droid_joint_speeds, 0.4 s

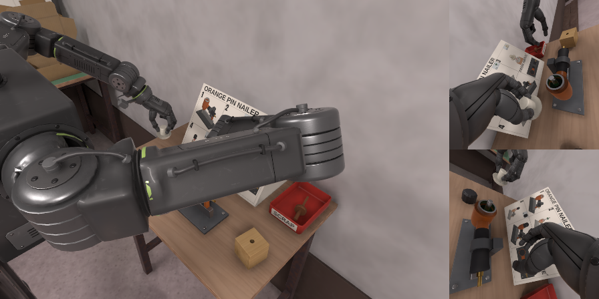R joints 96 31 -124 110 50 -30 54, 481 -27 217, 1 0 -100, 64 77 1, 31, tips 12 18 104, 20 61 105, 5 61 105, -8 34 55, -18 33 50. L joints 94 67 -118 121 67 -33 19, 453 202 234, -1 1 -100, -71 70 1, 17, tips 12 -23 104, 21 -52 106, 5 -55 105, -9 -36 47, -19 -35 43. Torso joints 868. Base. Camera 32 -501 795, 55 55 -63, 71 -70 1

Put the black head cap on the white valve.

[0.01, 0.00, 0.00, 0.01, 0.01, 0.00, 0.00, 0.62, 0.000, 0.000, 0.000, 0.000, 0.000, 0.000, 0.000, 0.000, 0.000, 0.000, 0.000, 0.000, 0.000, 0.000, 0.000, -0.09, -0.34, 0.10, 0.19, -0.51, -0.26, 0.77, 0.97, 0.000, 0.000, 0.000, 0.000, 0.000, 0.000, 0.000, 0.000, 0.000, 0.000, 0.000, 0.000, 0.000, 0.000, 0.000, -0.003, 0.000, 0.000, 0.000]
